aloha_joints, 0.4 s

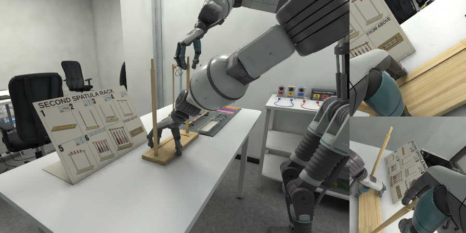R joints 121 22 -116 109 67 -44 62, 629 126 361, -1 -1 -100, 77 64 -1, 30, tips 21 33 153, 34 83 155, 9 83 155. L joints 76 58 -102 93 36 -29 56, 682 328 20, 1 -1 -100, -97 23 -1, 108, tips 20 7 153, 30 -123 156, 6 -119 155. Torso joints 550. Base. Camera 420 1089 420, 27 -91 -30, -96 -28 -1
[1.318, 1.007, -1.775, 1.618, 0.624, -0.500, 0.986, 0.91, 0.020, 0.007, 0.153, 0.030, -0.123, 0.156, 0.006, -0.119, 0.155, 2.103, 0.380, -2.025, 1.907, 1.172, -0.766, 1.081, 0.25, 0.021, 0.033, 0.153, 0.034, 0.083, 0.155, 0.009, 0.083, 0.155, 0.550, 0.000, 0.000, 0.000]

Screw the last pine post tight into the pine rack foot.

[1.327, 1.001, -1.784, 1.610, 0.646, -0.504, 0.972, 0.78, 0.020, -0.012, 0.156, 0.029, -0.118, 0.157, 0.005, -0.113, 0.155, 2.071, 0.421, -2.007, 1.806, 1.633, -0.576, 0.244, 0.25, 0.021, 0.033, 0.153, 0.034, 0.083, 0.155, 0.009, 0.083, 0.155, 0.549, 0.000, 0.000, 0.000]
